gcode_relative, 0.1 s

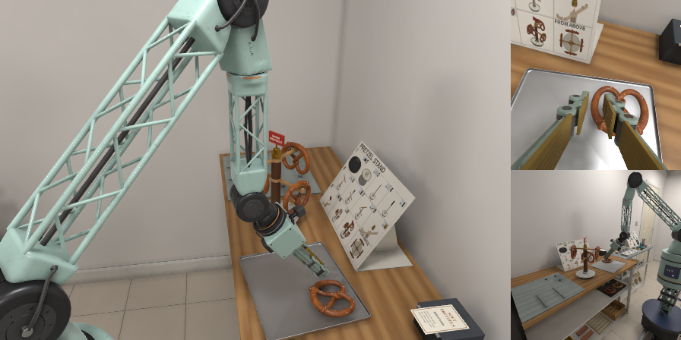R 358 -624 83, 8 -60 -80, -99 -14 0, 29. Base. Camera -471 -340 862, 88 -11 -47, -13 -99 -2

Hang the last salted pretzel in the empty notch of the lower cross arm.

G91 G1 X0.4 Y-4.3 Z-9.9
